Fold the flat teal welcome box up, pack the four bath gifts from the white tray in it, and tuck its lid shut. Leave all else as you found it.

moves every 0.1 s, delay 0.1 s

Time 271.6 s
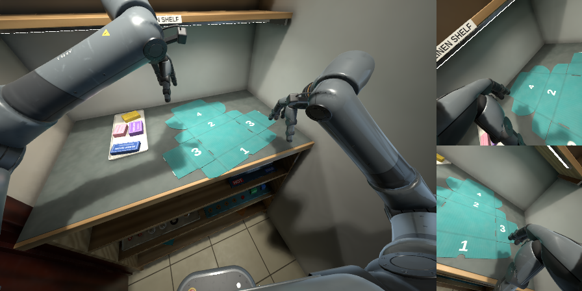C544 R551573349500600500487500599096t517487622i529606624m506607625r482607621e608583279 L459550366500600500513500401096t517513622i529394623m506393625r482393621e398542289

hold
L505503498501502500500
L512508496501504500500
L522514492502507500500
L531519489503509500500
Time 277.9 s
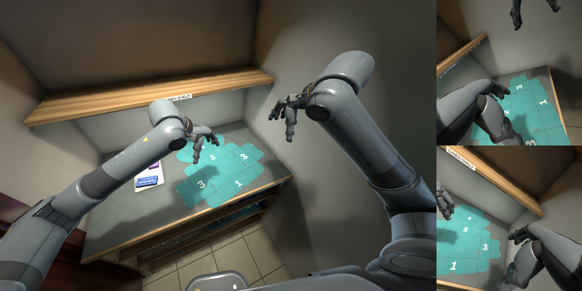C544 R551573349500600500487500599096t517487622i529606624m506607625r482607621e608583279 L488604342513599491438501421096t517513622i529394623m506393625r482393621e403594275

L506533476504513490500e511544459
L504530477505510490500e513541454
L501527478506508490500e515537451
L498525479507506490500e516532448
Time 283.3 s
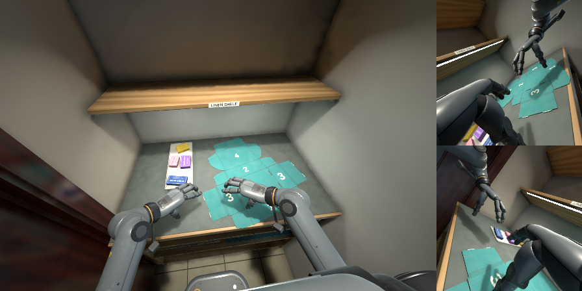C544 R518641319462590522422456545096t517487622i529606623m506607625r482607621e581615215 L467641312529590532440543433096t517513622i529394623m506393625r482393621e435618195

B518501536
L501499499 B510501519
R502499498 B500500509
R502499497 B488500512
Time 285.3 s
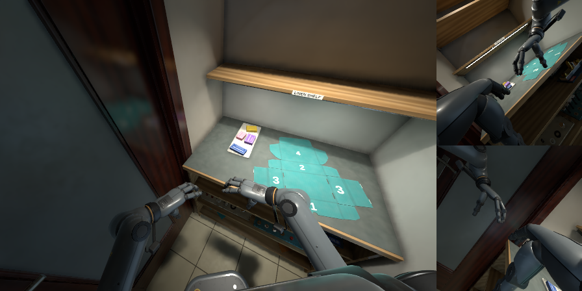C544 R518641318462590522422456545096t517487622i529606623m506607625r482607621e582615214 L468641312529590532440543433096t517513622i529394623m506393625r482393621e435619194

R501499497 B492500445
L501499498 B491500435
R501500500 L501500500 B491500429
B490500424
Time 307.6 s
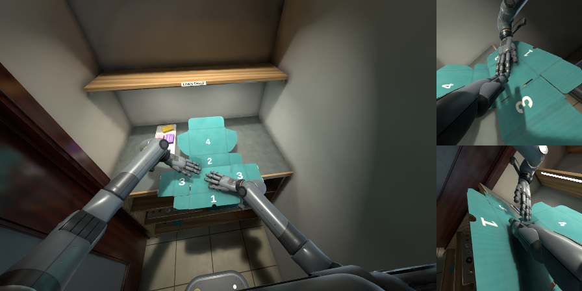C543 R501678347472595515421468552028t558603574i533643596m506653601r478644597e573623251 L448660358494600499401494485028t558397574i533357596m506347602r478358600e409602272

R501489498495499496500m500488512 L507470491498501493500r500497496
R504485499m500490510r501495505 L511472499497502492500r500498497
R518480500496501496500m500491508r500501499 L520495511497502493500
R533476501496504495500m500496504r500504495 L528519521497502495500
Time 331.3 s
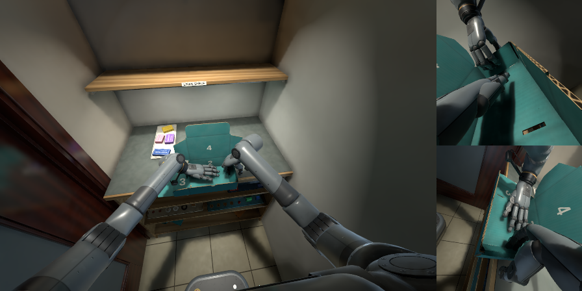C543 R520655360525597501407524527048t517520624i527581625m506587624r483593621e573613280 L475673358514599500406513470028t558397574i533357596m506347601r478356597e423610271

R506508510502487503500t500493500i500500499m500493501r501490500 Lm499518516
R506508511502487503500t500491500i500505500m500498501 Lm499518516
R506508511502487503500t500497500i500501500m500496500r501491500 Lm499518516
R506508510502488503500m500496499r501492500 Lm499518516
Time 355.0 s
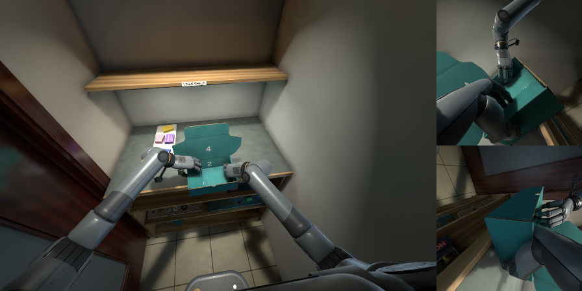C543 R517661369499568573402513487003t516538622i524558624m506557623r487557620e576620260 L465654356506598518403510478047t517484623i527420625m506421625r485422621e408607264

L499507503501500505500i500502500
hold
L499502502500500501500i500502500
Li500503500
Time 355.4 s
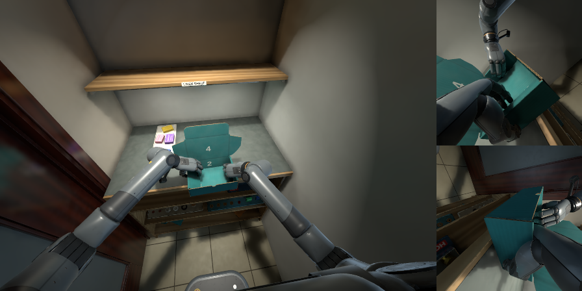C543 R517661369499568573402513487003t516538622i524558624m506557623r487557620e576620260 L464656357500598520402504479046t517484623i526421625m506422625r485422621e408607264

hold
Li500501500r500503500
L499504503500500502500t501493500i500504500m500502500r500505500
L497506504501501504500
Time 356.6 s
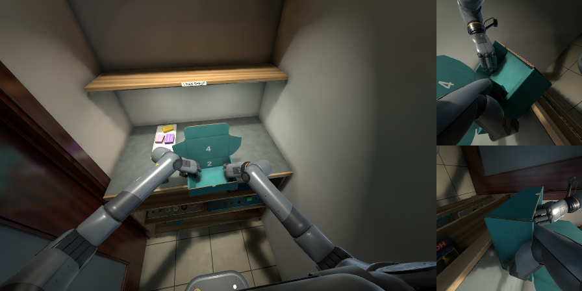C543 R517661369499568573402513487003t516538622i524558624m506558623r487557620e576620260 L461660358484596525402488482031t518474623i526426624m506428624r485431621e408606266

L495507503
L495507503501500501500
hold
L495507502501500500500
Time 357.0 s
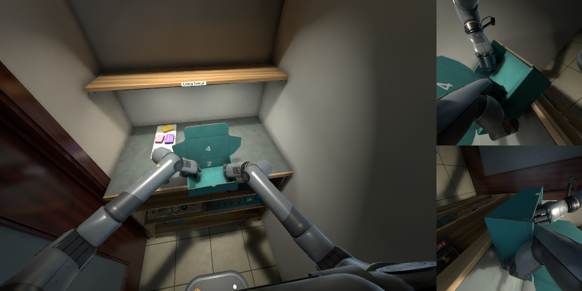C543 R517661369499568573402513487004t516538622i524558624m506558623r487557620e575620260 L461660359483595527402487482031t518474623i526425624m506427624r485431621e408606265

L495507502501500499500
L495506502501499499500
L495506502502499498500
L495506503502500497500r500501500
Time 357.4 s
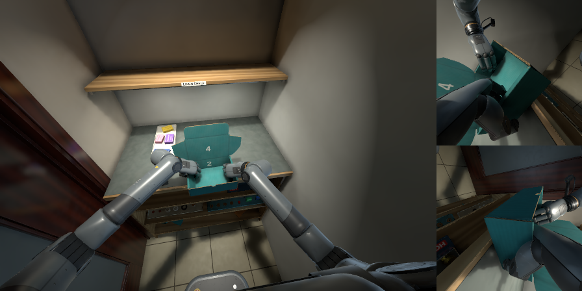C543 R517661369499568573402513487003t516538622i524558624m506558623r487557620e576620260 L461661358485594529402490482031t518474623i526425624m506427624r485431621e407607263

L495505503503500497500
L495505502503499496500
L495505502504500494500t500499500i500505500
L496504502504500493500t500498500r500502499
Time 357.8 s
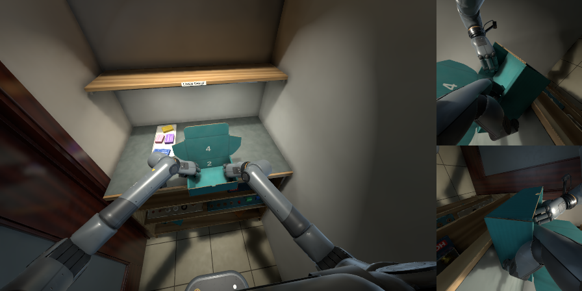C543 R517661369499568573402513487003t516538622i524558624m506558623r487557620e576620260 L461661358492594534402498482031t518474623i526425624m506427624r485431621e406608260

L496503502504499493500t500497500i500506500m500503500
L496503502505499493500t500495499i499508499m500505500
L496503502504500495500t500494499i499509499
L497502502503500496500t500493498i499509498m500506499
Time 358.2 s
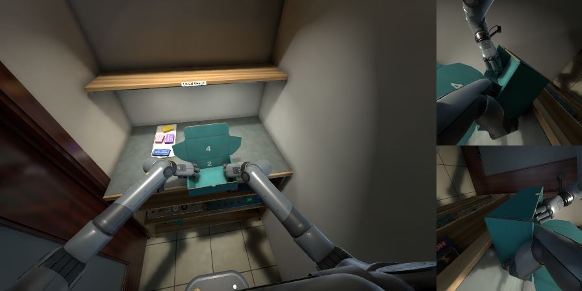C543 R517661369499568573402513487003t516538622i524558624m506557623r487557620e576620260 L460661358501591541402510482026t518470622i526427625m506428625r485431621e405610255

Lt500494498i499510498
Lt500493498i499510498m500506498
Lt501493498i499510498m500506498
Lt501492498i499511498m500507498r500502500
Lt501491498
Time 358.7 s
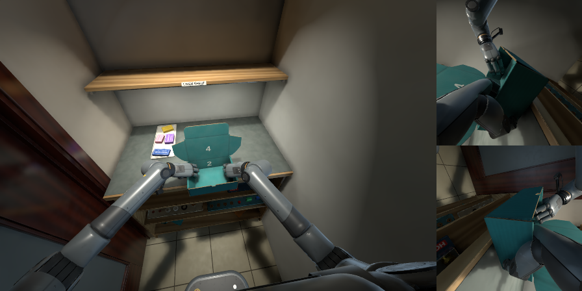C543 R517661369499568573402513487003t516538622i524558624m506558623r487557620e576620259 L460661358504590542402512482022t517467622i526428625m506430625r485431621e405610255

Lt501490497i499512497
Lt501489497m500507498r500503499
L497502503500499499500t502487496i499514497m500509498
L497501503501500498500t502486496r500503499
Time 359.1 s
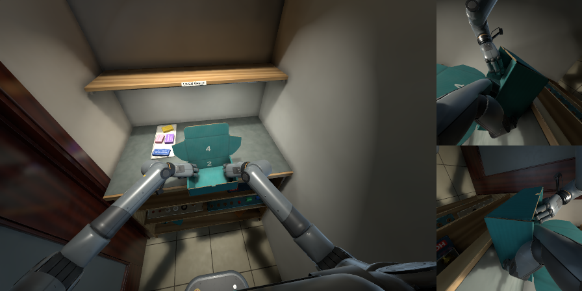C543 R517661369499568573402513487003t516538622i524558624m506558623r487557620e576620260 L460661358504590543402513482021t517467622i526429625m506430625r486432621e405610255

L497501502502500496500t502485495i499514497
L496501503502500496500i499515496
L497500503502499497500t502483494i499516496m500510497
L498500503501499498500t503482494m500510497r500504499
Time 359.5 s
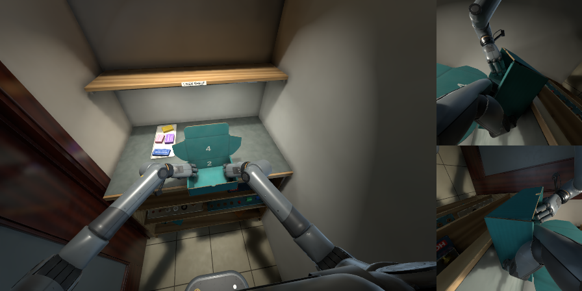C543 R517661369499568573402513487003t516538622i524558624m506557623r487557620e576620259 L460661358508589545403518483016t517465621i525432624m506432625r486432621e404610253

L498500503500500498500
Lt503481493i499514496m500510497r500504499
Lt503480492i499514496m500510497r500504499
hold
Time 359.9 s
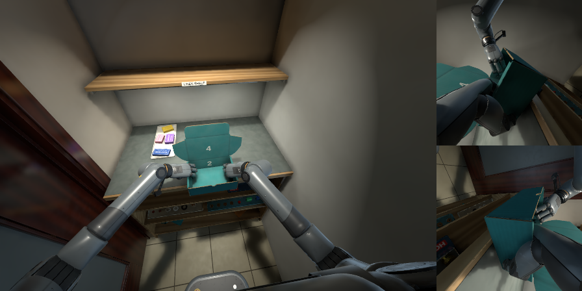C543 R517661369499568573402513487004t516538622i524558624m506557623r487557620e576620260 L459661359509589545403519483009t517462621i525437624m506436624r486434620e404610253

Lt503479491i499513496m500509497r500504499
L502501502t504479490i499512496m500508497r500504499
L502501502501500500500t503481492i499510497
L502501502503499502500t503487495i500506498m500506498r500503500
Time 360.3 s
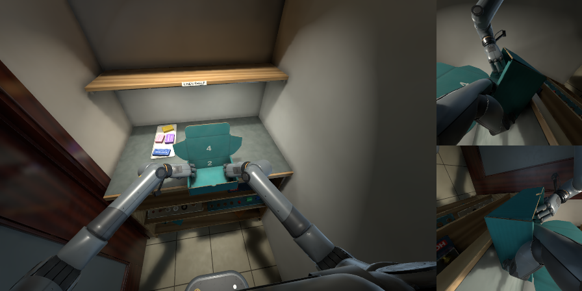C543 R517661369499568573402513487004t516537622i524558624m506557623r487557620e576620260 L459661359509588546403519483004t517460621i525441623m506439624r486436620e404610253

L503502501505499505500t502491497i500503499m500504499r500502500
L503502501508499508500t502495499i500501500m500503499
L504502501510499510500t501497499i500500501m500502499
L504503500512499512500t501498499i500499500
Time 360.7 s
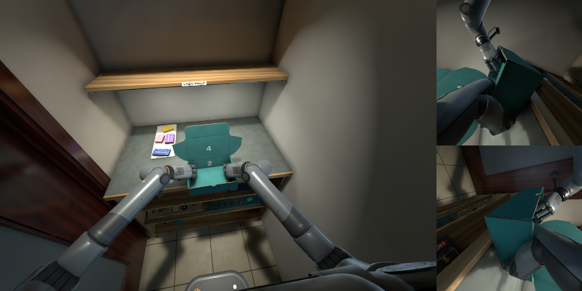C543 R517661369500568573402513487004t516537622i524558624m506557623r487557620e576620260 L460661359499583555402510483006t518462622i525439624m506439624r486437620e405612249

L504503500514499513500t500499500r500499500
L504504500513499512500t500498500i500501500
L504504500510500510500i500503500m500501500r500499501
L503507500507500507500i500502500r500499501
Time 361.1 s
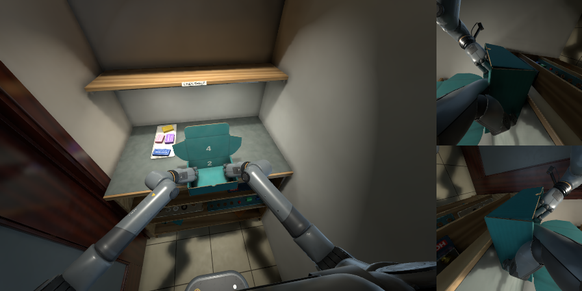C543 R517661369500568573402513487004t516538622i524558624m506557623r487557620e576620260 L460661359485571569402496483008t518464623i525439624m506440624r486436620e409616244

L502509500504500504500t499497499m500501500
L501511500t499498499r500501500
L501511500502500502500m500501500
L501511500
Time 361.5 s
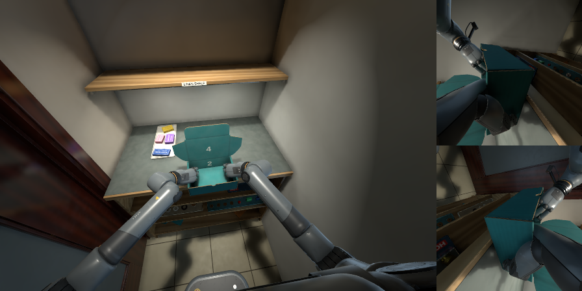C543 R517661369500568574402513487004t516537622i524558624m506557623r487557620e576620260 L460661359483570570402494482008t518465623i525440624m506441624r486436621e410616244

hold
hold
R502510500t505526488i499485494m500494498r500499500 L500509501502500501500t500496499i500501500m500501500r500501500
R501507501t504521492i499488496m500496499 L501507501t500492498i500503499
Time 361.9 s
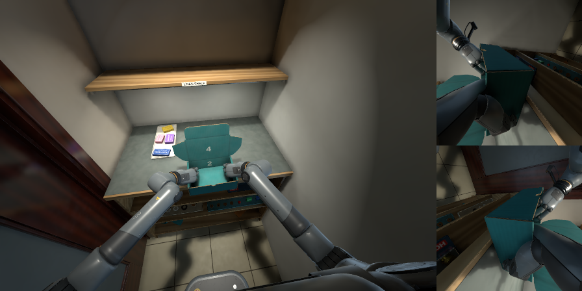C543 R517661369500568573402514487004t516537622i524558624m506557623r487557620e576620260 L460661359483570570402494482008t518465623i525441624m506441624r486437621e410617244

R500504501500500500500t503517494i499490497m500497499r500500501 L502504501501500500500m500502500
R499500504t503514495i499492497m500498499 L502501504r500501500
R499500516t502513495i499493497 L502500517
R499500529500500500500t502512496i500494498m500499500r500499500 L502500530t501492498
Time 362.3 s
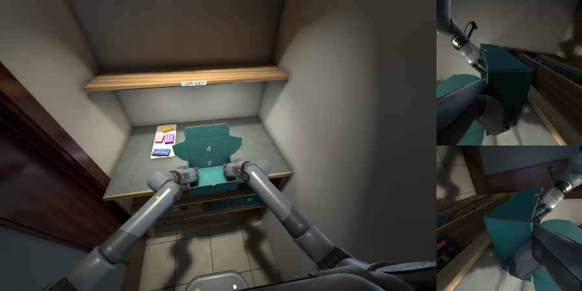C543 R517660371500568574402514487005t517536623i524558624m506558623r487557621e575620261 L460661361483570569402494482006t517465623i525442624m506442624r486438621e410616245

R499501534500501500500t501511497 L501501535501501500500r500501500
R499501534t501510497i500495499 L501501535i500503499e509492531
R499501532 L501500534m500502499e511491531
R498500532500501500500t501510497 L500500534501501500500r500501500e510488531
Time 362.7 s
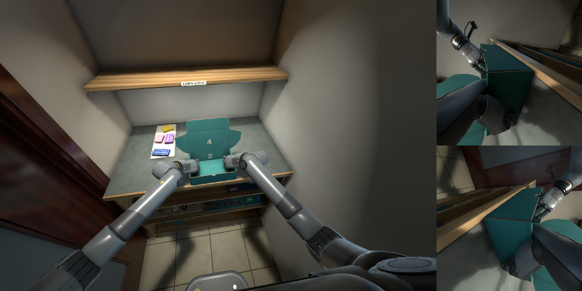C544 R517661385500568574402513488006t516536623i524558624m506558624r487557621e572616274 L460661376483570569402494483006t518464623i525442624m506442624r486439621e414613258

R498500533t501509497i500496498 L500500535
R499501534500501500500 L501500535501501500500t500492497
R500501534 L501500535r500501500
R500500531500501500500 L501499532501501500500
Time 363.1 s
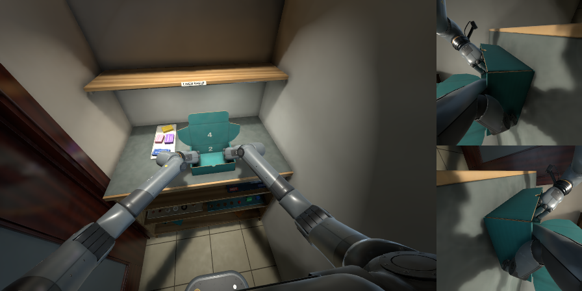C544 R517661400501568574401513489006t516536623i525558624m506558624r487557621e566610286 L460661391484570570402494484006t518464623i525442624m506442624r486440621e419606273

R499500519t500509497 L501499520t500492498
R499500506t500507498i500497499m500499499 Lt500494498i500502499
R499499499t500502500i500499500m500499500 L501498499t500498500i500501500m500501500
Rt500499500i500501500m500501500r500501500 Lt500500499i500499500m500499500r500499500
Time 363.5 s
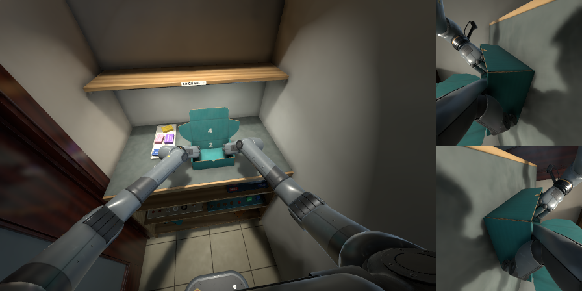C544 R517661405501568573401513490006t516535623i525558624m506558624r487557621e564607291 L460661396484570570401493484007t518465623i525442623m506442624r486441621e421602278

R500499499t500499500i500502500m500502500r500502500 Lt500501500r500498500
Rt500498500i500502500m500503500r500503500 L500499500t500501500i500498500m500498500r500497500
Ri500502500m500503500r500503500 L500499500m500498500
Li500499500
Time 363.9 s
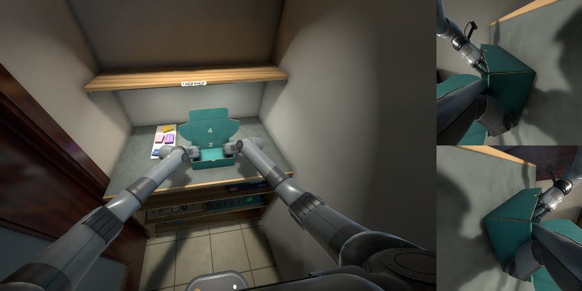C544 R516660404501568573401513490011t516533623i525561624m506561624r486559621e564607290 L460660396484569571401494485011t518467623i525440624m506440624r486438621e421602277

Lt500499499i500501500
Rt500498500i500501500m500502500r500502500 Lt500501499i500499500m500498500r500498500
R500500500t501496500i500503500m500503500r500506500 Lt500502499i500498500m500497500
R500499500i500503500 L500499500r500498500
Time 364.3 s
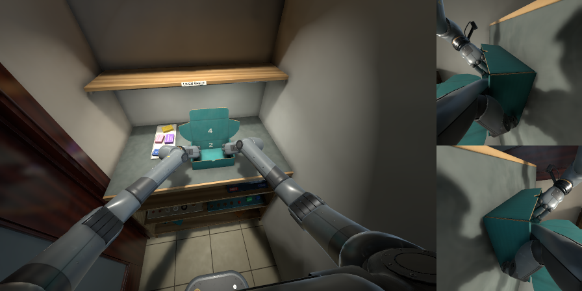C544 R517660405502568573401513490015t516531623i525562624m506563624r486562621e564607291 L460660396484569571401494484013t518468622i525439624m506438624r486436621e421603277

Rt501497500i500503501m500503501 Lt500502500i500498500m500497500r500498500
Rt500497500i500503501m500503501r500502500 Lt500503501i500496501m500496500r500497500
Lt499503501
Rr500501500 Lt499503501i500497501
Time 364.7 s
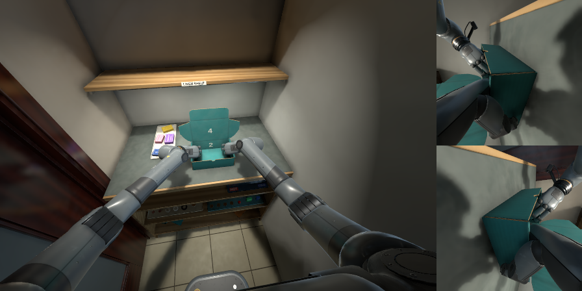C544 R516660405502568574401513490022t517528623i525566625m506566625r486566621e564607291 L460660396484569571401494484020t517471623i525435624m506434624r486434621e421603277

Li500498500
hold
Lt500501500
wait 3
R500499499 L500499499
R500499498 L499499497
R500499498
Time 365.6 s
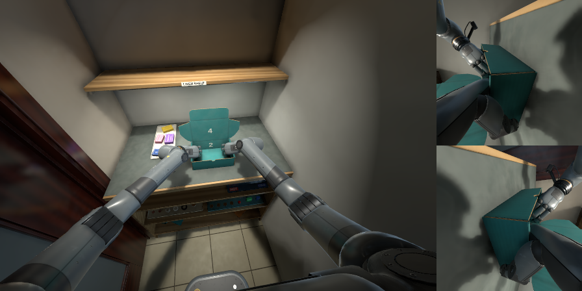C544 R517660404502568573401513490023t517527623i525566625m506567625r486567621e564607290 L460660395484569571401494484023t517473623i525433624m506433624r486433621e420603277

hold
hold
R500498499499500500500 L501498499499500499500t500501500i500499500m500499500r500499500
R501487494495499502500t500494500i501506500m500506500r500506500 L501487494495500498500t500507500i501493500m500493500r499493500
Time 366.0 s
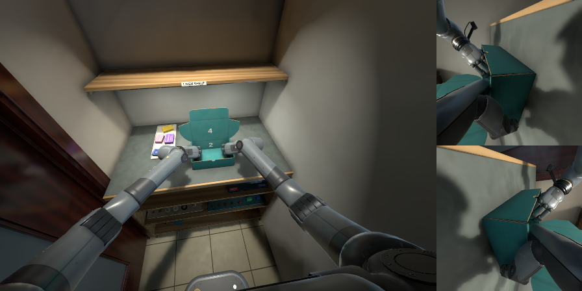C544 R517660404502568573401513490023t517527623i525566625m506567625r486567621e565607290 L460660395484569570401494484023t517473623i525433624m506433624r486433621e420603277

R502473488489499504500t500489500i501512500m500511500r499511500 L501473487490500496500t500512500i501488500m500488500r499489500
R504458481483499506500t500486500i501514500m500513500r499512500e512494504 L501458479485499494500t500517500i502484500m500484500r499485500
R505450478478499508500r499509500e511491507 L499453474481496492500t500515500i501486500m500485500r499487500
R510455482476502512500m500505500 L491467471483489491500r499490500
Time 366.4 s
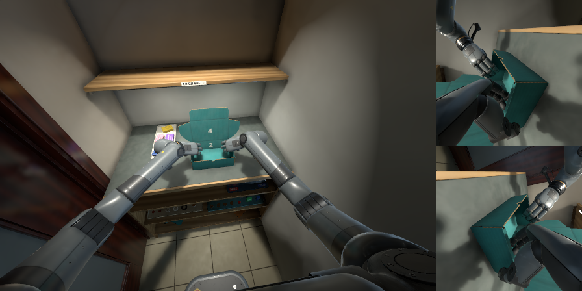C544 R518647397496580559401504487045t517516624i526578625m506578625r485578621e569605291 L460647388489581558401498484050t517486623i527420625m506420624r484420621e412600275

R516464488476506516500 L482488471487481491500
R519473492477508519500 L477501471490476492500
R520477494479509520500 L476505471492475493500i500499500
R520479495480509519500 L476506471493475493500
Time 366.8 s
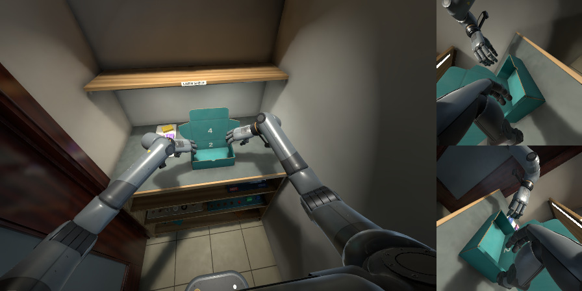C544 R524633391478593531403477498052t517513623i527581625m506581625r484581621e573601294 L453642375487591539410505456064t517493623i527414624m506413624r484413621e406606263

R520479495480510519500 L475506472492475493500
R519479495481511519500 L474507473492474493500e503516469
R518479495482513517500 L475507473492474493500
R515476496486518513500 L475507472492475493500
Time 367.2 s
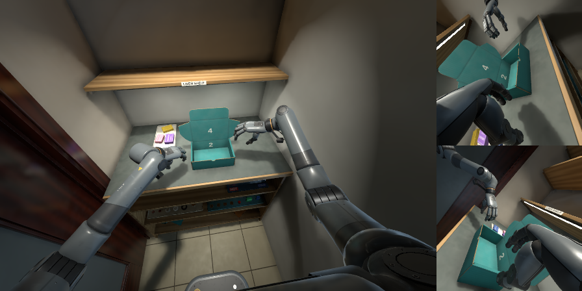C544 R531624388455589510414454523052t517513623i527581625m506581625r484581621e576601293 L442645362485596522434507425064t517494623i527413624m506413624r484413621e407613249

R510472497490522509500 L474506472492475494500
R507470496493525506500 L474506472493475494500
R506469496494527504500 L474506472493475493500
R507469497494528504500 L473507473492475493500
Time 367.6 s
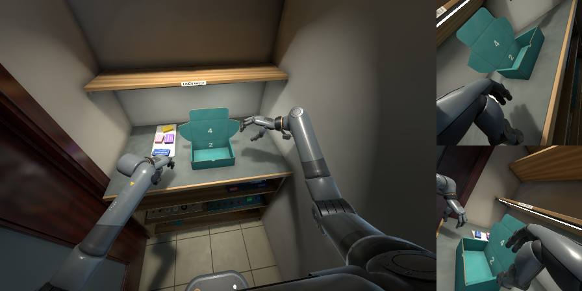C544 R535611387448584514434450556052t517513623i527581625m506581625r484581621e579608283 L431647350490599507467503406064t517494623i527413624m506413624r484413621e409617237

R507470497494527504500 L474507474492476494500
R505475497495522504500 L479506479494480495500
R503482498497516503500 L485504485495486496500
R502491499498509502500 L492502493497493498500
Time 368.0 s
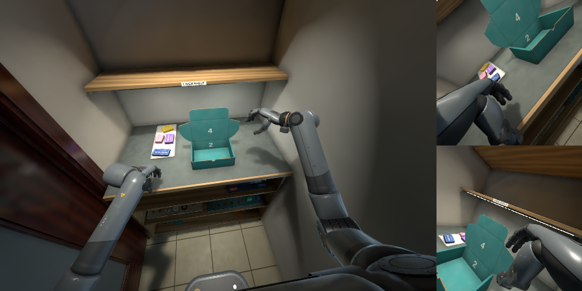C544 R538599387451583526462452579052t517513623i527581625m506581625r484581621e579612276 L421650339500600495499495400064t517494623i527413624m506413624r484413621e412619230

L498501498499498500500
R500500500500500500500
R500500500
R500500500
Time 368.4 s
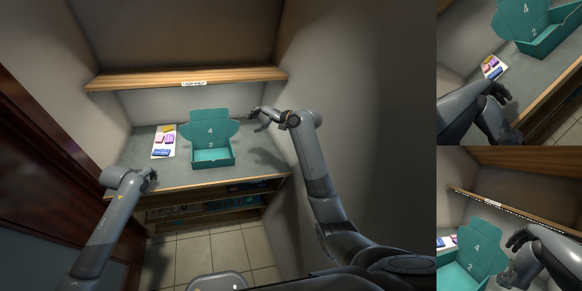C544 R539598386451583528467453582052t517513623i527581625m506581625r484581621e579612276 L419651337501600493503493400064t517494623i527413624m506413624r484413621e412619230

hold
B503500500
B512500500
B524500500
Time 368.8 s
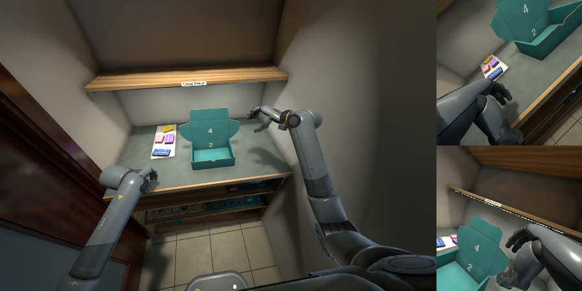C543 R539597387451583528466452581052t517513623i527581625m506581625r484581621e579612277 L419650338500600494502494400064t517494623i527413624m506413624r484413621e412619231

B537500500
B548500500
B556500500
B561500500
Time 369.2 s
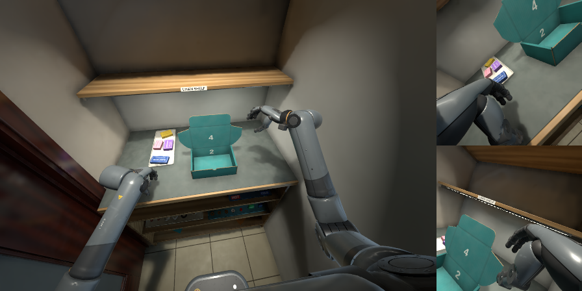C544 R539598386451583528466453581052t517513623i527581625m506581625r484581621e579612276 L420650338500600493502493400064t517494623i527413624m506413624r484413621e412619230

B563500500
B563500500
B560500499
B555500499
